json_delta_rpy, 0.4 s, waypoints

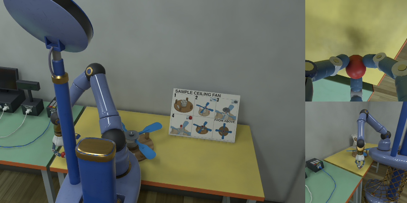R 215 341 44, 1 1 -100, -99 17 -1, 23, tips 0 -19 146, 16 9 146, -18 11 146. Base. Camera -931 -302 1210, 83 11 -54, 16 -99 4

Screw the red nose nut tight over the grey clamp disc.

{"arm": {"position": {"x": 4.2, "y": -1.0, "z": 39.2}, "rotation": {"roll": 3.2, "pitch": -1.4, "yaw": -0.1}, "grip": 0.06, "thumb": {"thumb_x": 0.0, "thumb_y": 12.6, "thumb_z": -6.1}, "index": {"index_x": -17.1, "index_y": -10.4, "index_z": -9.4}, "middle": {"middle_x": 16.7, "middle_y": -9.6, "middle_z": -9.0}}, "base": {"forward": 0.1, "left": -0.1, "turn_left": 0.0}}
